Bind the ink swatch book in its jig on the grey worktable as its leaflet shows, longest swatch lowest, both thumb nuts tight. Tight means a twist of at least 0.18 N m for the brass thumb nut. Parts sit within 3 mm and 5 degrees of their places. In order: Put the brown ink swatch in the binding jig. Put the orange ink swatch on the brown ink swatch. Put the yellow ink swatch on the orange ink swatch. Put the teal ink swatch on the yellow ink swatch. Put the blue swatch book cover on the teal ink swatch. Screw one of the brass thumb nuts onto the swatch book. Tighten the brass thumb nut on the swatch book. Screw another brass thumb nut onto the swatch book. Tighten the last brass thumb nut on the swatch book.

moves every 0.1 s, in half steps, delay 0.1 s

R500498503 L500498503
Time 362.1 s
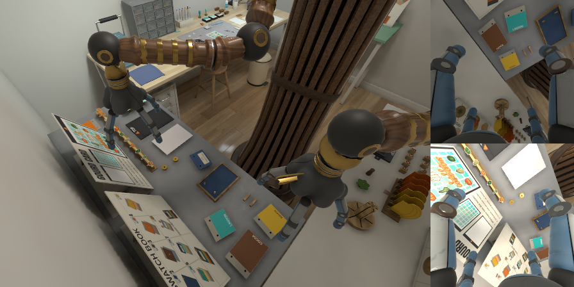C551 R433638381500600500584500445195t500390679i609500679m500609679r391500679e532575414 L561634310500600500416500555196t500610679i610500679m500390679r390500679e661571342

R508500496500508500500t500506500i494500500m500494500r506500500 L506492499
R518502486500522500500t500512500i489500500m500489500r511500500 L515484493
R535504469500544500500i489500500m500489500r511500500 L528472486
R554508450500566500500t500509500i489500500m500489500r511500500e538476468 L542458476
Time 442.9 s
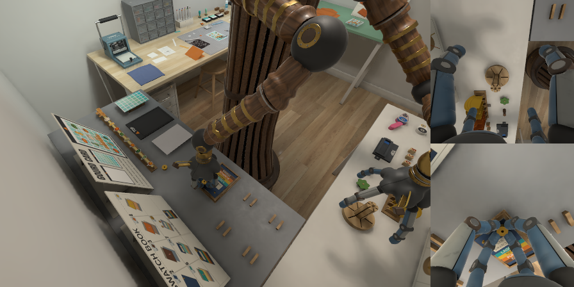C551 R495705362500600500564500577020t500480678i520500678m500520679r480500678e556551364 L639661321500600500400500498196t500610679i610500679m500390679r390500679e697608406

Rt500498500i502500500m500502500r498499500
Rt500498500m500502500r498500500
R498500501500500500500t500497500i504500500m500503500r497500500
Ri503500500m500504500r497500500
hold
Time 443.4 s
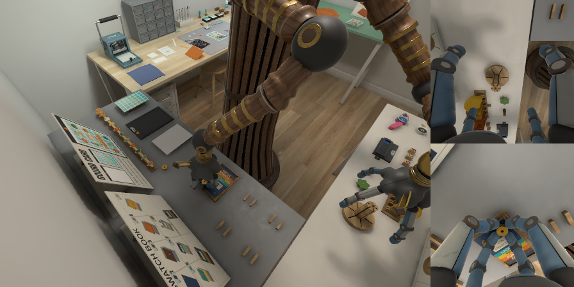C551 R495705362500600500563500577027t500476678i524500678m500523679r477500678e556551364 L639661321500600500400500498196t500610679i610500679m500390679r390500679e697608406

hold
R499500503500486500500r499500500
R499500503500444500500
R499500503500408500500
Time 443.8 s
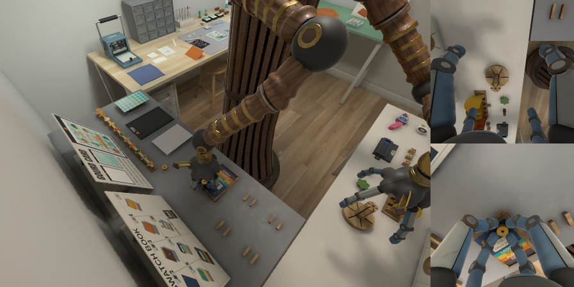C551 R495705362500600500560500580030t500475678i525500678m500525679r476499678e557552364 L639661321500600500400500498196t500610679i610500679m500390679r390500679e697608406

R499498503500394500500
R499498503500392500500t500499500r499500500
R497500503497392499500m500501500
R497502503497392499500i501500500
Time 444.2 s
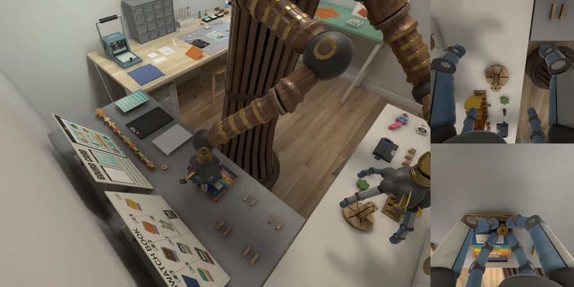C551 R495705362500600501487499599030t500475678i525500678m500525679r475499678e571564374 L640661321500600500400500498196t500610679i610500679m500390679r390500679e697608406

R496500501499394498500
R498500501499394498500
R499500503498392501500
R497500503498392501500e519570559
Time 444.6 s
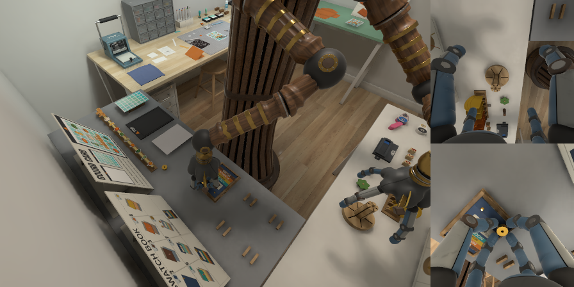C551 R495705362500600501418500557032t500474678i526500678m500526679r474499678e580580387 L639661321500600500400500498196t500610679i610500679m500390679r390500679e697608406

R497500503499394498500
R496500501499394498500
R498500501499392498500
R499500503499392498500
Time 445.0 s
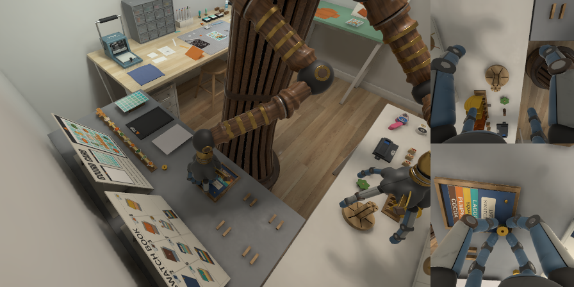C551 R495705362500600501406500467032t500474678i526500679m500526679r474499678e583601406 L639661321500600500400500498196t500610679i610500679m500390679r390500679e697608406

R499500503499394498500
R496500501497394499500
R496500501497392499500e470572564
R497500503499392498500
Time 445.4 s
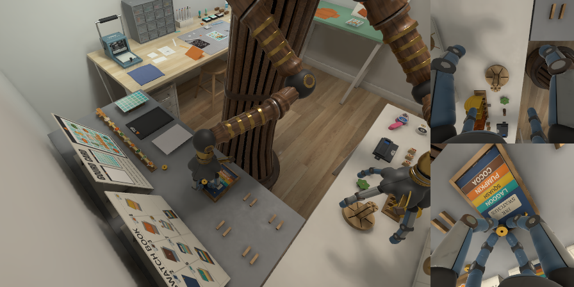C551 R495705362500600500452500412032t500474678i526500679m500526679r474499678e580614418 L639661321500600500400500498196t500610679i610500679m500390679r390500679e697608406

R499502503499394498500
R498502501499394498500
R499500503499392498500
R497500503499392498500e432562559
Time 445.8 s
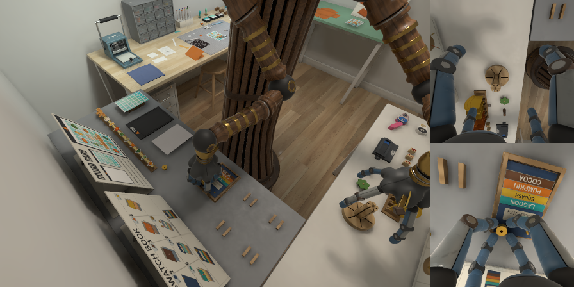C551 R495705362500600500533500406032t500474678i526500679m500526679r474499678e571631434 L639661321500600500400500498196t500610679i610500679m500390679r390500679e697608406

R497500503499394498500
R498500501499394498500
R498500501499392498500
R497500503499392498500t500503500i497500500m500497500r503501500
